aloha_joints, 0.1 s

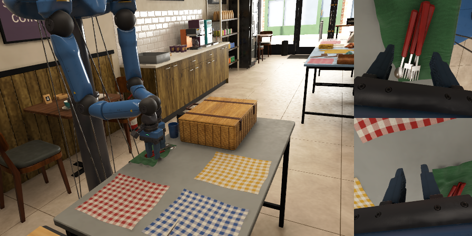R joints -6 5 94 0 -99 -84, 464 -175 897, 0 0 -100, -100 1 0, 30. L joints -37 -1 92 0 -91 111, 360 8 849, 1 0 -100, -96 28 -1, 66. Torso joints 802. Base. Camera 1115 -1030 1451, -49 80 -34, 87 49 -7
[-0.640, -0.022, 1.614, -0.004, -1.587, 1.930, 0.70, -0.106, 0.084, 1.643, -0.002, -1.730, -1.459, 0.32, 0.802, 0.000, 0.000, 0.000]

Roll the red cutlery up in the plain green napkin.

[-0.641, -0.018, 1.567, -0.003, -1.545, 1.931, 0.63, -0.106, 0.084, 1.643, -0.002, -1.730, -1.458, 0.32, 0.802, 0.000, 0.000, 0.000]
